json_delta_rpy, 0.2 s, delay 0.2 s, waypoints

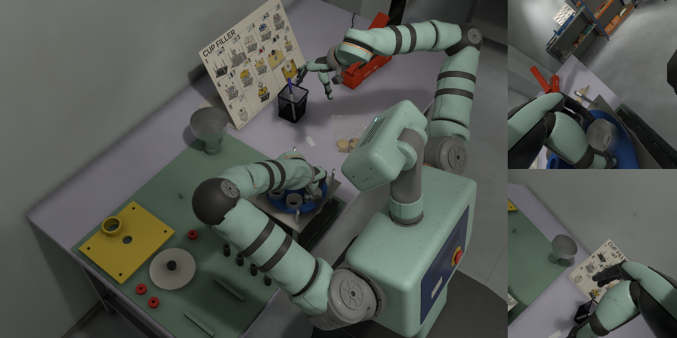R 475 -240 1096, 0 0 -100, 100 0 0, 81, tips 13 -10 103, 18 89 104, 3 90 105. L 344 -73 916, 0 0 -100, 0 100 0, 34, tips 13 -7 105, 13 -71 106, 6 -36 59. Base. Camera -29 643 1993, 40 -49 -78, -78 -62 -1

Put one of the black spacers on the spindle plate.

{"right": {"position": {"x": -0.5, "y": 0.2, "z": 0.4}, "rotation": {"roll": -0.1, "pitch": -0.1, "yaw": 0.0}}, "left": {"position": {"x": 1.2, "y": 2.8, "z": 14.4}, "rotation": {"roll": -0.4, "pitch": 0.1, "yaw": 0.4}, "thumb": {"thumb_x": 0.0, "thumb_y": 0.5, "thumb_z": 0.0}, "index": {"index_x": 0.1, "index_y": -0.7, "index_z": 0.0}, "middle": {"middle_x": 0.0, "middle_y": -0.4, "middle_z": 1.8}}, "base": {"forward": -0.4, "left": 0.0, "turn_left": 0.0}}
